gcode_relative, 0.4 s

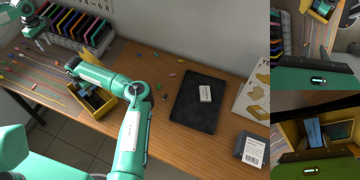R 571 173 28, 0 -1 -100, -45 -89 1, 54. L 635 363 241, -8 -15 -99, -99 15 6, 35. Base. Camera 94 -314 1044, 47 20 -86, 34 -94 -4

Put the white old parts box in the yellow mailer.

T1 G91 G1 X-6.5 Y-1.3 Z55.0 A0.3 B-0.3 C-1.0 S54.1
